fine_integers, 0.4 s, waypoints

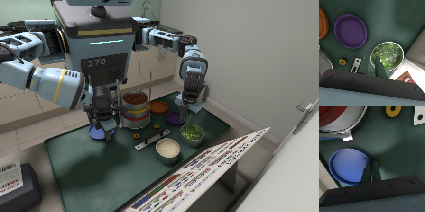R 455 -161 21, 0 0 -100, 100 2 0, 5. L 606 157 79, 0 1 -100, 98 19 1, 18. Base. Camera 953 -313 572, -60 53 -59, 61 79 9
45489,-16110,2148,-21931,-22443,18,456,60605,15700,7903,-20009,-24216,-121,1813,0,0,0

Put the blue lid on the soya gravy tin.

45488,-16137,16803,-21931,-22444,22,47,60583,15687,7922,-20008,-24217,-121,1813,-5,4,-1
